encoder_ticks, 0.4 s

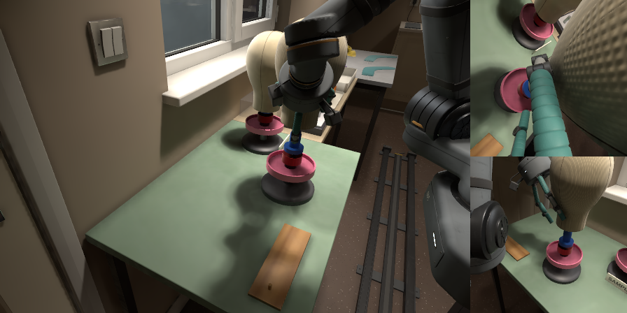R joints 41 -79 16 114 -66 92 19, 465 -108 245, 13 -67 -73, 12 -72 69, 109. Torso joints 719. Camera 335 567 546, 34 -77 -54, -90 -43 4
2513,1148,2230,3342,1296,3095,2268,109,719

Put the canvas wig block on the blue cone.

2505,1137,2249,3350,1289,3094,2303,90,719
